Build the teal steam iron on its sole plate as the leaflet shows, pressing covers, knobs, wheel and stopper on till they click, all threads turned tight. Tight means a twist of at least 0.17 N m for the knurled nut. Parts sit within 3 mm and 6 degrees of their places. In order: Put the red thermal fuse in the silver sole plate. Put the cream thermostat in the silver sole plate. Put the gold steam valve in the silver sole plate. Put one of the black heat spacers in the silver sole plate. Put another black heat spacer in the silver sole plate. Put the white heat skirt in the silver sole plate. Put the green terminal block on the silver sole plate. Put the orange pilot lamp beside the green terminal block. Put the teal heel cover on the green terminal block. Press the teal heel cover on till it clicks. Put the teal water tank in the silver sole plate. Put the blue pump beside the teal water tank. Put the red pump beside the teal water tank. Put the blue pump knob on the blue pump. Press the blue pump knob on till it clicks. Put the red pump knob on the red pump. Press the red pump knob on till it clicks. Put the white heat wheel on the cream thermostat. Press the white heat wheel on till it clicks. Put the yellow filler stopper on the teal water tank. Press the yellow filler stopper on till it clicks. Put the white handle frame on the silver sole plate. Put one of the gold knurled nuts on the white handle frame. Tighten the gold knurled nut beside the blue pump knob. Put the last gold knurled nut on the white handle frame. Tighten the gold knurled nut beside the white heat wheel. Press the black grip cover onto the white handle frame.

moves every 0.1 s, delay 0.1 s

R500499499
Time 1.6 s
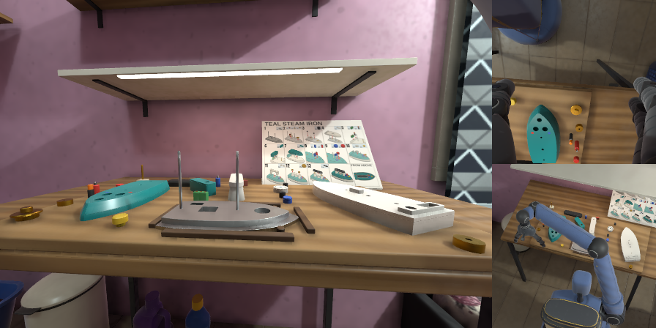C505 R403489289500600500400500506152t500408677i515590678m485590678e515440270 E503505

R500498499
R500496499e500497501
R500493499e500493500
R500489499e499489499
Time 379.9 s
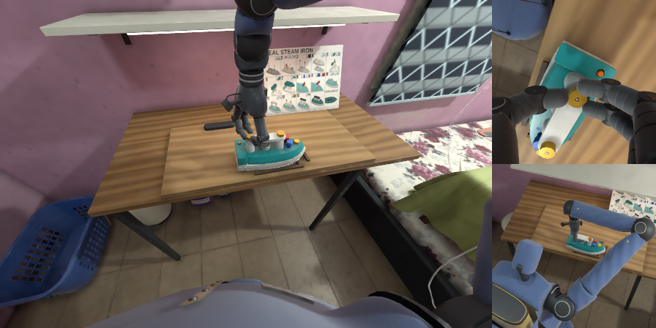C548 R503586357501600500448500585013t500481658i515513659m485522662e608475339 E503548

Ri500513501m500506499
Ri500513502m500503499
Ri500507502
Ri500500501m500498500
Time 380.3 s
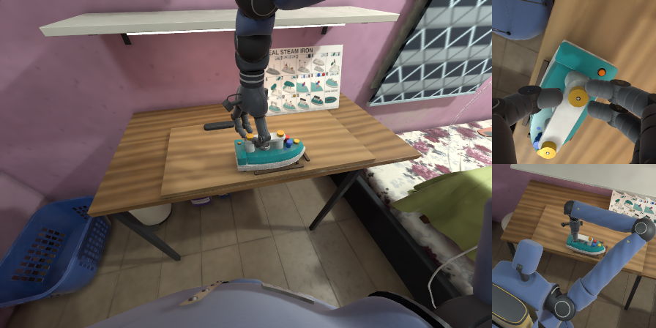C548 R504587357501600500448500585029t500475658i515525659m485528660e608475338 E503548

Rt500500501m500497500
Rm500497500
hold
Ri500499500
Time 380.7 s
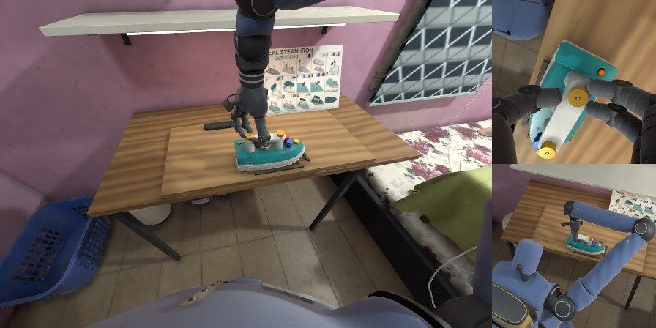C548 R504587357501600500448501585028t500475659i515525660m485525660e608475338 E503548

Rt500501500i500498500m500498500
R499499500500486500500t500502498i500498499m500498499
R499499501500467500500t500500499i500499500m500499500e500496497
R499499502500463500500t500504500i500495500m500495500
R499499500500478500500
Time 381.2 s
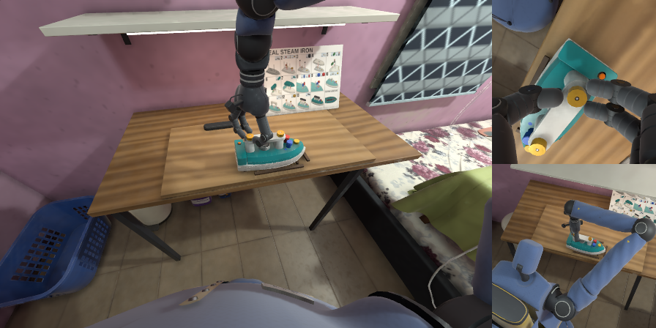C548 R504587357501600500425501566025t500476658i515523660m485523660e608473337 E503548

Ri500495500m500495500
Rt500503500i500495500m500495500
Rt500498500i500495500m500500501
Rt500501499i500498499m500498499
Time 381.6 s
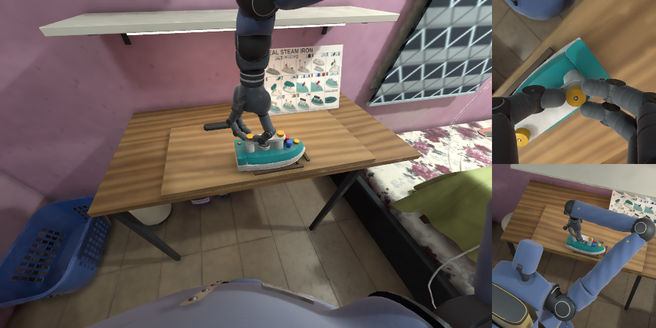C548 R504587357501600500418501557017t500478658i515517660m485518660e608473337 E503548

Rt500509494i500493495m500492495
Rt500517490i500487492m500486492
R499499499500506500500t500514493i500489494m500487494
R499498499500520500500t500513493i500489494m500486493e497488493
R499499499500532500500t500514492i500488494e495485491
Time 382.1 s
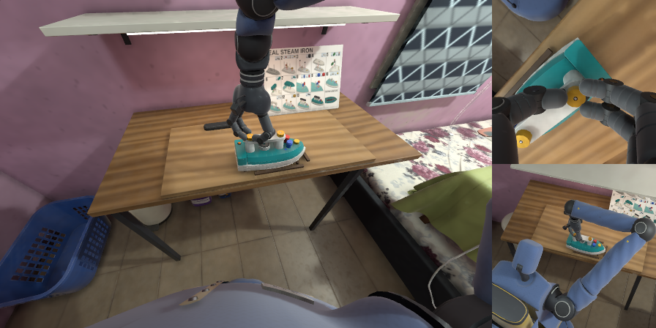C548 R503587357500600500425501566013t500481657i515514659m485519660e607472336 E503548

R499499499500538499500t500516491i500488493m500483491
R500499500500533500500t500516490m500482490
R500499500500519500500m500481489
hold
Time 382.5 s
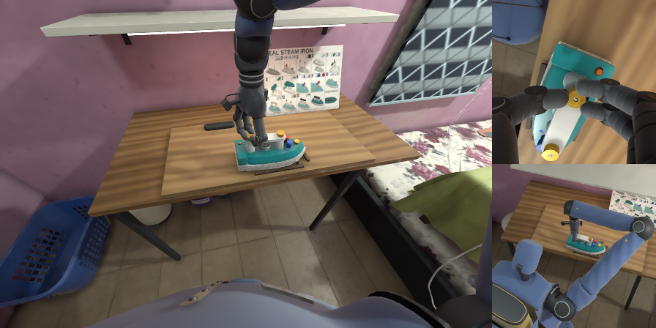C548 R503587357501600500457500590011t500482657i515511658m485519660e607471336 E503548

hold
Rt500513492i500493495m500483491
Rt500506497i500497498m500493497
Rt500499500i500501500m500501500
Rt500498500i500502500m500502500
Rt500496500i500503500m500503500
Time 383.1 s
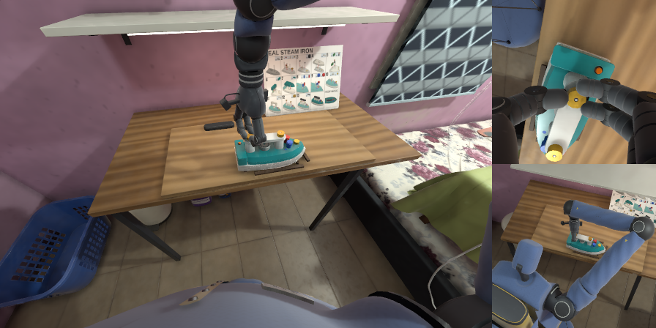C548 R503587357501600500459500591013t500481657i515512658m485520660e606471336 E503548

Rt500496500i500504500m500504500
Rt500494501i500511501m500506500
Rt500496501i500514501m500506500
Rt500498501i500515502m500505500
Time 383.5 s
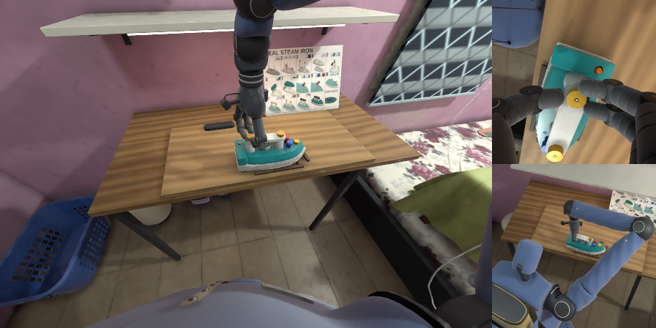C548 R504587357501600500460500592025t500475657i515520659m485525660e607471336 E503548

Rt500499501i500506501m500499500
Ri500499501
hold
hold
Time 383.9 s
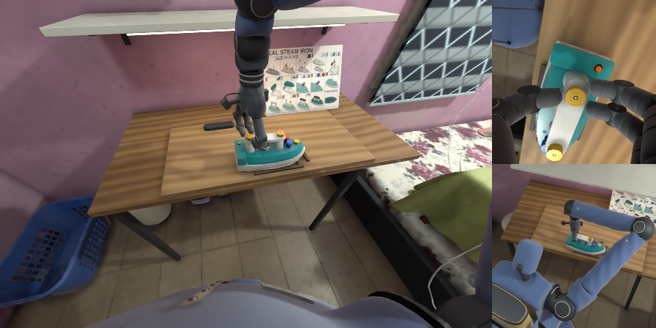C548 R504587357501600500460501592029t500474658i515525660m485525660e606471336 E503548

hold
R496487503501498500500t500493500i500507500m500506500e500493494
R492477510502494500500t500490500i500510500m500511499e496487491
R483477525506485501500m500509500e487487495
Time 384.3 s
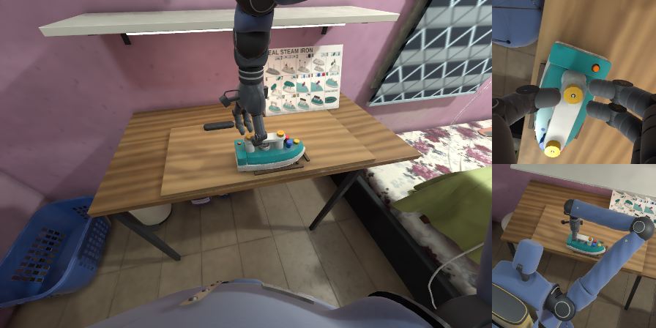C548 R502582359501600501456499590039t500469658i515530660m485530660e605468334 E503548

R475486540509477501500e479491502
R470494550511473499500m500501500e473494507
R468497553513471498500e471497509
R468499552514470498500e471498508
